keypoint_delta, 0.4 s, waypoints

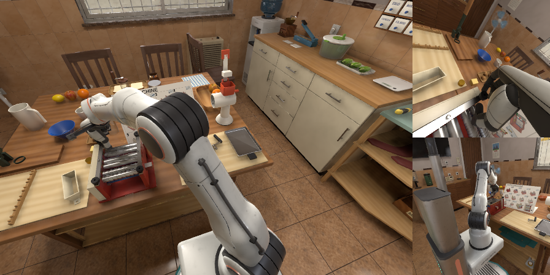R -484 593 527, -2 100 1, -81 -2 59, 19, tips 25 40 155, 24 99 158, 9 62 105, -14 57 94, -30 55 84. Base. Head -18 46. Camera 725, 0 72 70, 100 0 0

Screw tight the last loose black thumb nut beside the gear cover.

R478501513497500500505501495t500501500i500493498m500500500r500501499l500501499 B500500499 E501500
